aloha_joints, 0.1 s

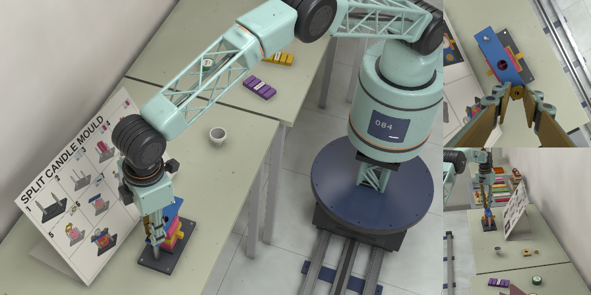R joints 27 55 53 0 72 -170, 935 -466 147, 0 0 -100, 61 79 0, 26. Torso joints 25. Base. Camera 1635 -8 1419, -61 -24 -76, -37 93 0
[0.475, 0.961, 0.925, 0.000, 1.261, -2.960, 0.15, 0.025, 0.000, 0.000, 0.000]

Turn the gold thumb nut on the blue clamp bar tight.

[0.475, 0.960, 0.924, 0.001, 1.262, -2.873, 0.08, 0.025, 0.000, 0.000, 0.000]
